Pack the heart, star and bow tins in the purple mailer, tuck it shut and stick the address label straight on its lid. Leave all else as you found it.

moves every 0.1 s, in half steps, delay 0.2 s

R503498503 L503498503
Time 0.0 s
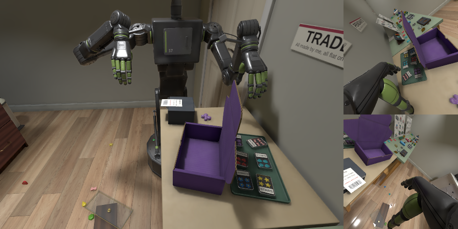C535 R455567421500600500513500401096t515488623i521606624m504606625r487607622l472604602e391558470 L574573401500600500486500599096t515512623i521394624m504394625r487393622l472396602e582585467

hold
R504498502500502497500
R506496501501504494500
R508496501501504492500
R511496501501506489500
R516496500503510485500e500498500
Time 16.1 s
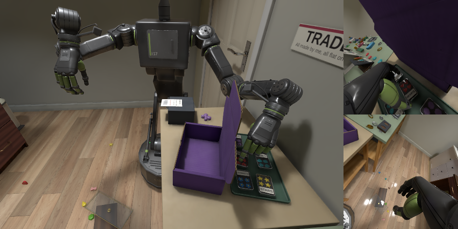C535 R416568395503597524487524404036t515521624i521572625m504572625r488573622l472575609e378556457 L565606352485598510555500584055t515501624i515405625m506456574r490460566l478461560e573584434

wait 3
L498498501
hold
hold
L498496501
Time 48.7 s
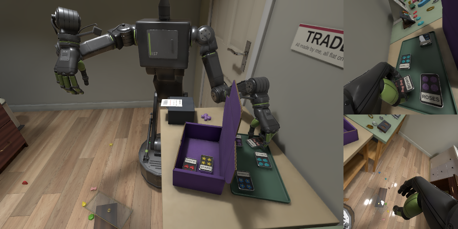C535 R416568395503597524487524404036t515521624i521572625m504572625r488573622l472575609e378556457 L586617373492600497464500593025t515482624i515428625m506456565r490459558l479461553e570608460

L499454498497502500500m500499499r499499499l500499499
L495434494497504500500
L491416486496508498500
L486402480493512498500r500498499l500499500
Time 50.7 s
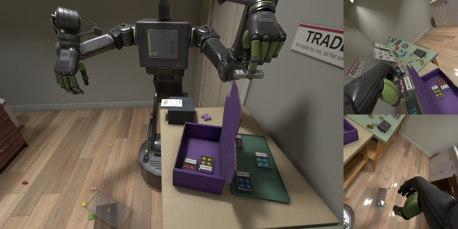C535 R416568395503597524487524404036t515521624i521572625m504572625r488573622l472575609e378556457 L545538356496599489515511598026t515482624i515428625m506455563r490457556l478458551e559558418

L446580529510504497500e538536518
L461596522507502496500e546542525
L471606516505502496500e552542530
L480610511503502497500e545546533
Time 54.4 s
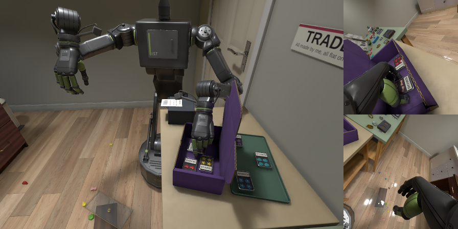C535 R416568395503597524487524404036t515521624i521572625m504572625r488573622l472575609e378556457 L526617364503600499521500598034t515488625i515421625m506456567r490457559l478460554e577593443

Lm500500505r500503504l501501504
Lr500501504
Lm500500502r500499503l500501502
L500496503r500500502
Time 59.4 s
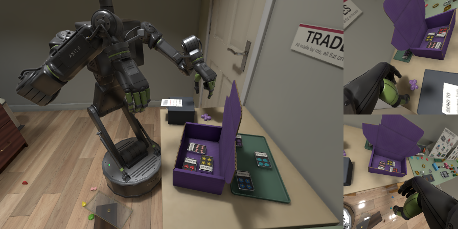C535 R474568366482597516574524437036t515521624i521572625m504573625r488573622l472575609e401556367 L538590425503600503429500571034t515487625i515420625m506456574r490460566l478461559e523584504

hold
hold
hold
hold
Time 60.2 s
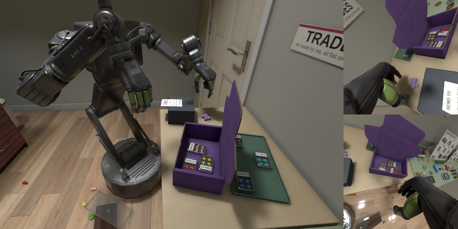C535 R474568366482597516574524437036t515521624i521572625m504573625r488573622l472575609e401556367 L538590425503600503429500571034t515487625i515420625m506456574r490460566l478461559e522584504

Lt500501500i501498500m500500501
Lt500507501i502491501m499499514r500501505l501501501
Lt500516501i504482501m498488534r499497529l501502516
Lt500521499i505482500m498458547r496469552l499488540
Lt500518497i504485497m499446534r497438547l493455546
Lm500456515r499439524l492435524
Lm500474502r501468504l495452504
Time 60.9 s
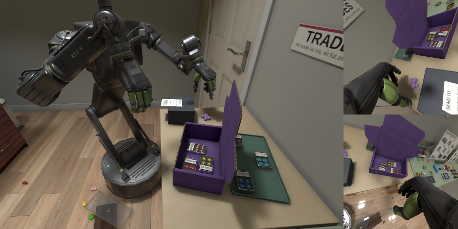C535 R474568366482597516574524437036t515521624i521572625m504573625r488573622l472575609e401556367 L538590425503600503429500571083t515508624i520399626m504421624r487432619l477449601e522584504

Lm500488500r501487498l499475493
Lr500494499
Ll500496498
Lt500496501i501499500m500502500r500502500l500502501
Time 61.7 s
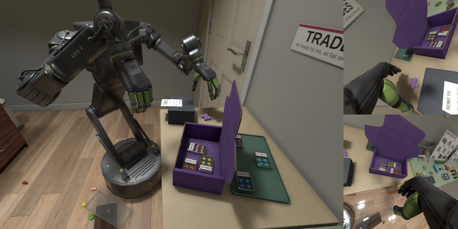C535 R475569365482597515575523438036t515521624i521572625m504573625r488573622l472575609e401555367 L538590425503600503429500571084t515502625i521405626m504402625r488402622l472403606e522584504

R562546459500476484500 Lt500488500i500511500m500512500r500512500l500512502
R566544457500470482500 Lt500487500i500512500m500512500r500512500l500511500
R566542457501468479500e530532514 Lt500489500i500512500m500512500r500512500l500510500
R564542458499468477500 Lt500491500i500512500m500512500r500512500l500510500
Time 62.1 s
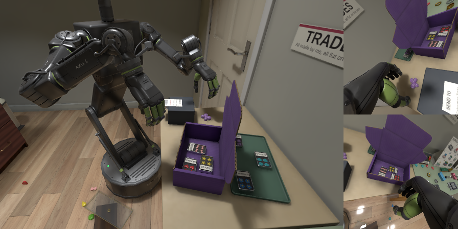C535 R489579356489598514587516453036t515521624i521572625m504573625r488573622l472575609e404559368 L538590425503600503429500571052t515485625i521419626m504418625r488418622l472419610e522584504

R559550462499470480500 Lt500498500i500504500m500505500r500506500l500504500
R553554464499474483500 Lt500496499i500503499r500506500l500504500
R541550474500482487500 Lt500496500i500504500m500504500r500504500l500503500
R524538485501488492500 Lm500505500
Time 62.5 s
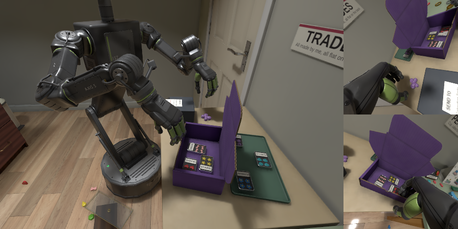C535 R501589347499599513596505471036t515521624i521572625m504573625r488573622l472575609e412564371 L538590425503600503429500571035t515478625i521428625m504428626r488428622l472427610e522584504

R511522494 Lt500499500i499500500m500501500
Lt501491498i500504499m500503499
R498498504499500498500 Lt500499500i500501500m500501500
hold
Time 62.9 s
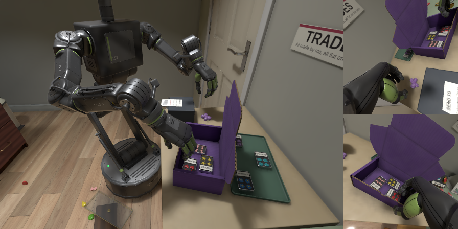C535 R506596344502599514598501479036t515521624i521572625m504573625r488573622l472575609e415566373 L538590425503600503429500571028t515475624i521431625m504431626r488432622l472430610e522584504

hold
hold
R500502503t500506500i500495500m500495500r500495500l500495500
R500508503
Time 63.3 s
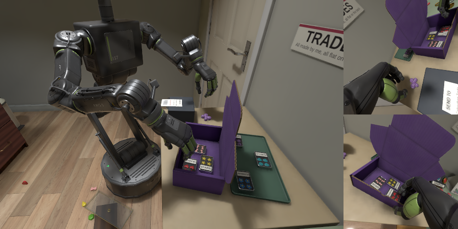C535 R506596344503599514598500479036t515521624i521572625m504573625r488573622l472575609e415566373 L538590425503600503429500571026t515473624i521433625m504432626r488432622l472430610e522584504

R500516503i500495500m500494500r500495500l500495500
R501520504t500505500i500495500m500494500r500495500l500495500
R501526504t500504500i500495500m500495500r500495500l500495500
R498528504t500504500i500495500m500494500r500495500l500495500
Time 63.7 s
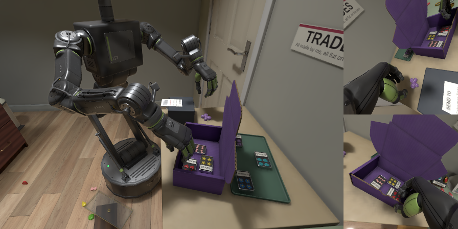C535 R506600344503599514598500479023t515528624i521566625m504566626r488567622l472569609e415568374 L538590425503600503429500571026t515473624i521433625m504432626r488432622l472430610e522584504

R498522504t500504500i500495500m500494500r500495500l500495500
R500512503t500505500i500495500m500494500r500495500l500495500
Rt500505500i500495500m500494500r500495500l500495500
Rt500505500i500495500m500494500r500494500l500495500
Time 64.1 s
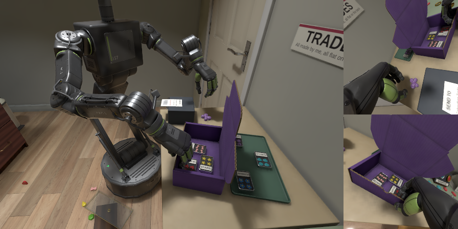C535 R506605344503599514598500479011t515533625i521559626m504558626r488560622l472562609e415570374 L538590425503600503429500571026t515473624i521433625m504432626r488432622l472430610e522584504

Rt500505500i500494500m500494500r500494500l500495500
Rt500505500i500494500r500494500l501495500
R497498503t500503499i500498499m500498499r500493500l501493500
R495498504500502500500t501509496i500496497m500497497
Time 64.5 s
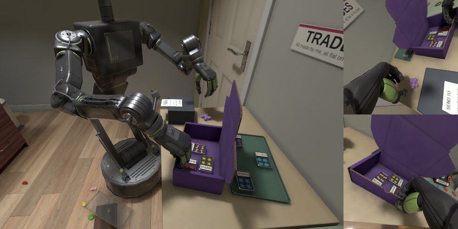C535 R506605344503599514598500479001t515537625i521553626m504553627r487553622l472555609e415570374 L538590425503600503429500571026t515473624i521433625m504432626r488432622l472430610e522584504

R492498509500508500500t502516494i499494497m500496497r500497499
R487498513500512500500t502518493i499494497r501496498
R481498518500516500500i499493497m501496498l500499500
R478498523500520500500i500492497m501495498
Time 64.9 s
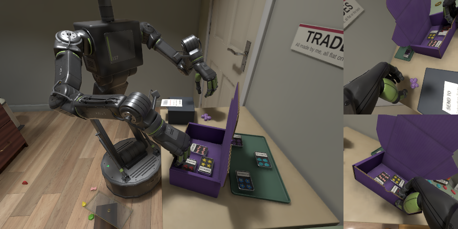C535 R504605346504599513596500473000t516539624i520553625m504552625r487550622l473550609e412571374 L538590425503600503429500571026t515473624i521433625m504432626r488432622l472430610e522584504

R477498526500522500500t501516494
R476498527500524500500
R476498527500526500500
R477498526500524500500
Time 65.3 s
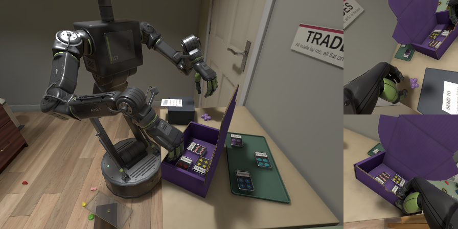C535 R500605351506599512591500459000t516539624i521553625m504552625r488550622l473550609e404575373 L538590425503600503429500571026t515473624i521433625m504432626r488432622l472430610e522584504

R481498524501522502500
R485500520501518502500
R489498514500514500500e492500499
R492498512500508500500e493498498
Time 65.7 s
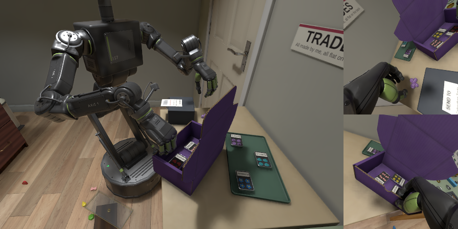C535 R496605355508599511583500445000t516539624i521553625m504552625r488550622l473550609e399577374 L538590425503600503429500571026t515473624i521433625m504432626r488432622l472430610e522584504

hold
hold
hold
Rt500508497i499496498m500498499r500499499 L498498494
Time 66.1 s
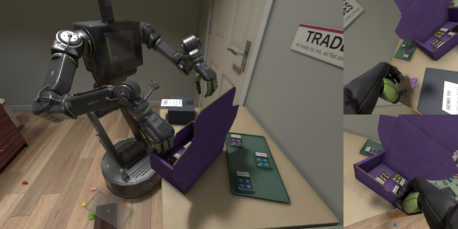C535 R495605356508599511581500442000t516539624i521553625m504552625r488550622l473550609e398577373 L538590425503600503429500571026t515473624i521433625m504432626r488432622l472430610e522584504

Rt499500500i500499500m500500501r500501500 L496496485
Rt500498500i500502500m500502500r500502500l500502500 L493496472498500501500
R498498501t500496500i500504500m500504500r500504500l500505500 L491496461497498503500
R498492501t500494500i500507500m500510500r501508500l500513501 L489498452495498504500
R498484501i500507500m500508500r500508499l500510500 L490500449494498505500e495484468
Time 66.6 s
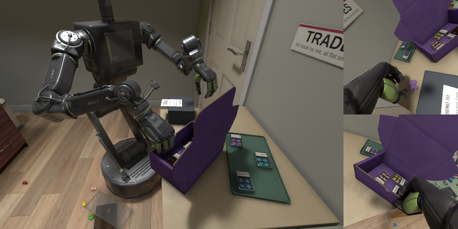C535 R495605356508599511581500442002t516537624i521554625m504553626r488551622l473551609e398577373 L537589420502600502429500571026t515473624i521433625m504432626r488432622l472430610e521583499

R500468503t500498500i500504500r500508500 L489500452492498506500e504474476
R501456504l500504499 L489498455492498506500e504474479
R504440502499502498500l500503500 L490496459492498506500e502476480
R510428497499502496500 L491496464492496506500e498482478
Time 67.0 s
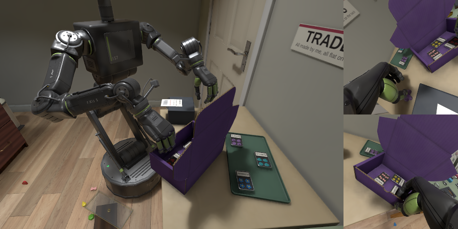C535 R495601356508599511581500442014t515532624i521561625m504561625r488561621l473561609e398574372 L535590409498600498428500569026t515473624i521433625m504432626r488432622l472430610e521578493

R521414491498504491500 L489496465494496505500
R530404486497506490500 L488496463494498505500
R539400484494506487500 L490498462492498506500
R545402482493506482500 L491500461492498506500
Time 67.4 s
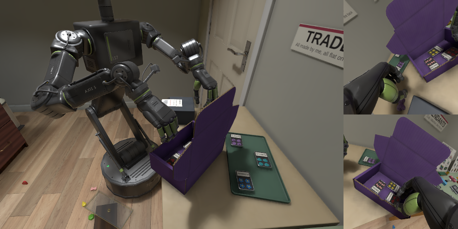C535 R500582354514599509579495439014t516532624i521561625m504562625r488562622l473564609e404568371 L532589399493599493426500568026t515473624i521433625m504432626r488432622l472430610e519575488

R547402482492504481500 L492502458492498506500
R545402482493504482500 L492504458491498505500
R543400483492502484500 L493510459493498504500
R543404483492498484500t499500500 L495516465495498504500
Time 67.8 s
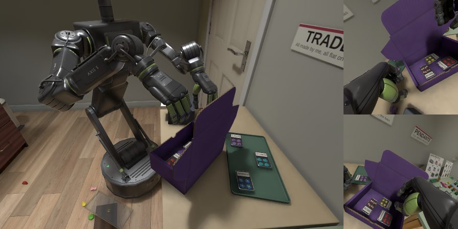C535 R510561349527596504576482437014t516532624i521561625m504562625r488562622l473564609e414559371 L530591389488598487425500567026t515473624i521433625m504432626r488432622l472430610e515574482

R551416477490498485500 L500520474497498503500
R555438473491502486500 L501518486
R554468474494504489500 L501510494
R543492480496504493500
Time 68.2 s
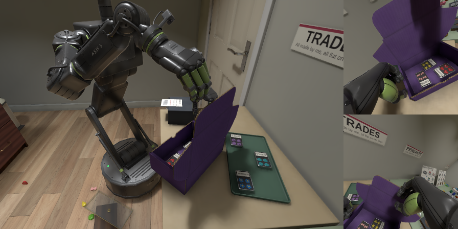C535 R521544343537593499573470439014t515532624i521561625m504562625r488562622l473564609e424549373 L530595382487598485425500566026t515473624i521433625m504432626r488432622l472430610e512574478

R524502488
hold
R498496504
L499498506498500501500
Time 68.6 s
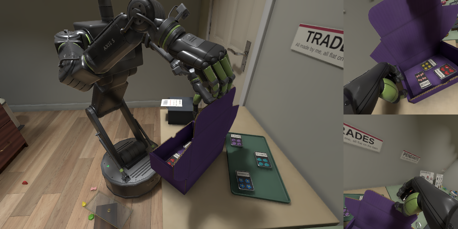C535 R528543339540592497571467438014t515532624i521561625m504562625r488562622l473564609e429547375 L530595382487598485425500566026t515473624i521433625m504432626r488432622l472430610e512574478

hold
hold
hold
hold
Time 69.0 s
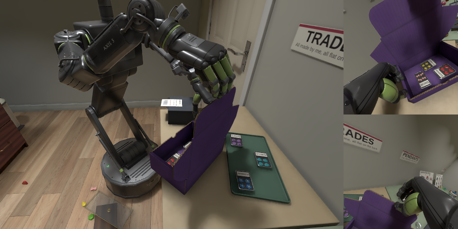C535 R528543339540592497571467438014t515532624i521561625m504562625r488562622l473564609e429547375 L530595382486598484425500566026t515473624i521433625m504432626r488432622l472430610e512574478

R500498503t500505500i500496500m500495500r500495500l500495500
L500498503
Rt500505500i500496500m500495500r500494500l500495500 L500500503
R500498503t500504500i500496500m500495500r500494500l500495500 L500504503500502500500
R503504503500502500500t500504500i500496500m500495500r500494500l500495500 L500510503
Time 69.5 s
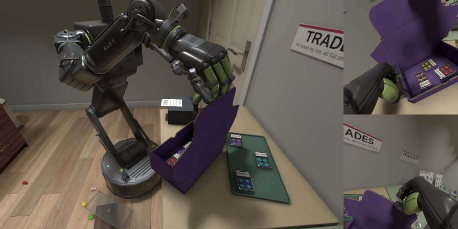C535 R528543339540592497571467438006t515536624i521558625m504557625r488558622l472560609e429547375 L530595382486598484425500566026t515473624i521433625m504432626r488432622l472430610e512574478

R504508502t500504500i500496500m500495500l500495500 L500514503
R505514503t500504500i500495500 L500514503
R504516505t501507498i499497499m500498499 L501512504
R496514511496500495500t502517493i499491496m500495497e488518494 L501508504
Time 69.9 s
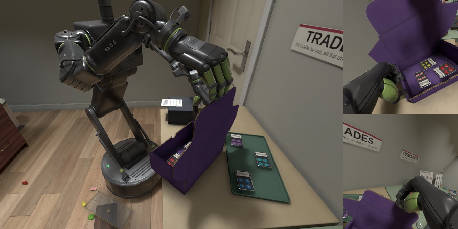C535 R529545339540592497570467437000t515541625i521553626m504551626r488551622l472553609e429548376 L530599382486598485425500567026t515473624i521433625m504432626r488432622l472430610e511576479

R487514519492500491500t503525488i499486494m500492496e469530487 L500510503
R475516526489500486500r500494498l500497500e456546484
R467522532485500484500t503517493i498489496m500494498r500497498l500496500
R465528533482500481500t502511495i497494497m501495498r500497499 Lt499501500
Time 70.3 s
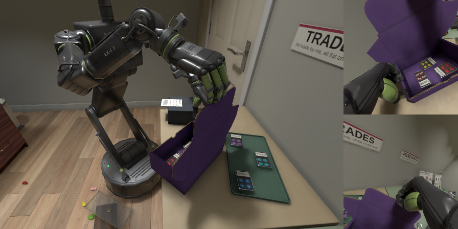C535 R526547342546588491568458440000t514545623i523551625m504551625r487551622l472552609e423554373 L530599382486598484425500567025t516473624i521433625m504432625r488432622l472430610e511576478

R467536532482500478500t502506498i498497498m501497499r501499500
R472542528482500478500t502504499i499497499
R476546525482500478500 L501508502t498502501
R484546518486500483500
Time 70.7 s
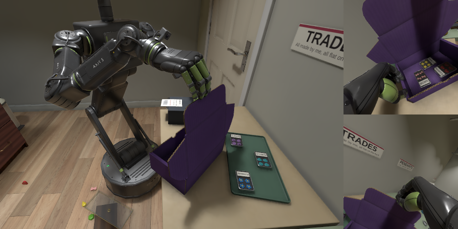C535 R519548348559578480560440447000t514545623i521553625m504551625r487552622l472549609e410567372 L530599382486598484425500567025t516473624i521433625m504432625r488432622l472430610e511576478

R493542511491500489500 Lt498503501
R501528504495500494500
Ri500495498 Lt499503500
hold
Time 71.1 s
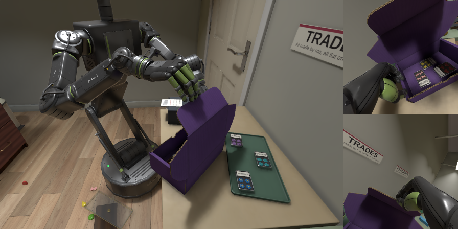C535 R516554351568567471552428454000t514544624i521553626m504551625r488551622l472549609e403577374 L530599382486598484425500567025t515473625i521433625m504432625r488432622l472430610e511575478

hold
hold
R500512503497500497500
R497520505494500492500
R495532509487500484500
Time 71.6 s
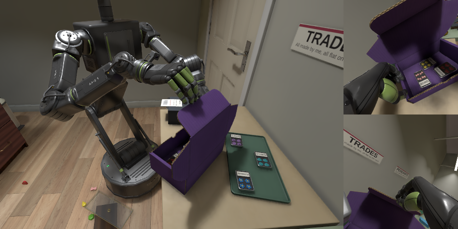C535 R516555351569566470551426455000t514544624i521553626m504550625r488551622l472549609e403578375 L530599382486598484425500567026t515474624i521433625m504433625r488432622l472430610e511576478

R495544509482500478500
R496556508481500477500
R499560506480500475500
R503562503481500477500
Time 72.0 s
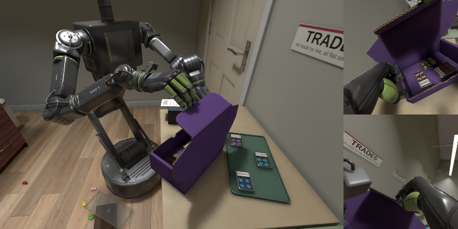C535 R514561352577554464541417464000t514544624i521553626m504550625r488551622l472549609e398590382 L530599382486598484425500567026t515474624i521433625m504432625r488432622l472430610e511576478

R504560499482500478500
R506554498485500481500
R507548496489502486500 Lt498502501
R507532496494502492500
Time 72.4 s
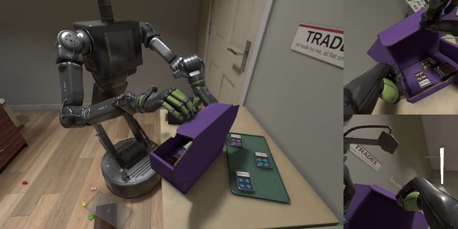C535 R515572352584535458527407476000t514544624i521553626m504551625r488551622l472549609e402607401 L530599382486598484425500567026t515474624i521433625m504433625r488432622l472430610e511576478

R504520499497500497500r500498499
hold
hold
Rt501502499i499497499m500499499r500499499l500504500
